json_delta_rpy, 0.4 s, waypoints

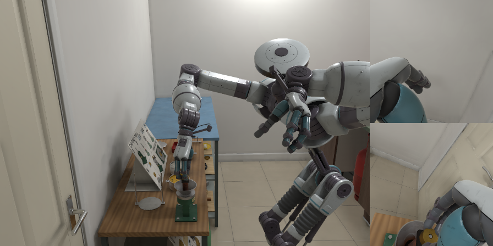R 631 161 1004, 0 -1 -100, 52 85 -1, 22, tips 22 37 153, 34 80 154, 9 78 154. L 436 614 1341, 71 25 -66, 20 -97 -15, 119, tips 21 14 152, 30 -130 154, 6 -130 154. Base. Camera 791 1395 1683, -13 -93 -33, -99 15 -3

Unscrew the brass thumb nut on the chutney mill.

{"right": {"position": {"x": -0.7, "y": 1.4, "z": 0.1}, "rotation": {"roll": 1.0, "pitch": 0.5, "yaw": 28.5}, "grip": 0.06, "thumb": {"thumb_x": 2.1, "thumb_y": 20.8, "thumb_z": -6.7}, "index": {"index_x": -1.6, "index_y": -10.2, "index_z": -3.1}, "middle": {"middle_x": -0.6, "middle_y": -8.0, "middle_z": -3.5}}, "left": {"position": {"x": -0.6, "y": 0.3, "z": 0.9}, "rotation": {"roll": 0.0, "pitch": 0.0, "yaw": 0.1}}, "base": {"forward": -0.1, "left": -0.1, "turn_left": 0.0}}
